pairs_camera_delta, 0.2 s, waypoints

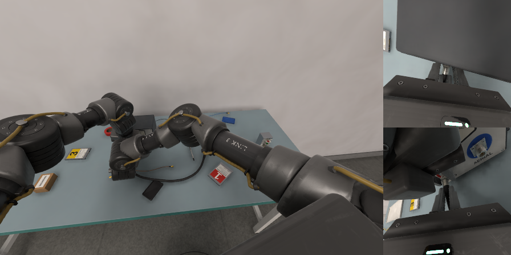R -314 115 705, -37 -15 91, 86 30 40, 11. L -319 88 732, -26 53 81, 96 10 25, 29. Base. Head -22 43. Camera 617, 0 -73 -68

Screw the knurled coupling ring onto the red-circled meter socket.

R: position x=+0 y=-1 z=+1 rotation rx=-0.1 ry=-0.1 rz=+0.2 grip=-11 | L: position x=+0 y=+1 z=+1 rotation rx=+2.2 ry=+15.0 rz=-16.0 | base forward=+0 left=+0 turn_left=+0.0
